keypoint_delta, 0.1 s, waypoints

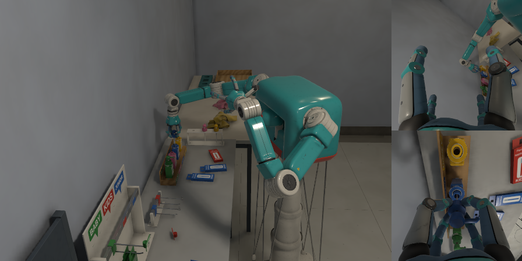R -175 951 1955, -1 100 -1, 61 0 -79, 27, tips 0 -20 123, 21 0 123, 0 20 123, -20 0 123. L 110 537 1459, -27 7 96, 94 22 25, 126, tips 0 73 123, 73 0 123, 0 -73 123, -73 0 123. Base. Camera 1956, -2 43 90, 100 5 0

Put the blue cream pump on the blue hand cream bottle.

R500531500508499489490499513t500506497i491500496m502492497r508500497 L500500501 B500500500
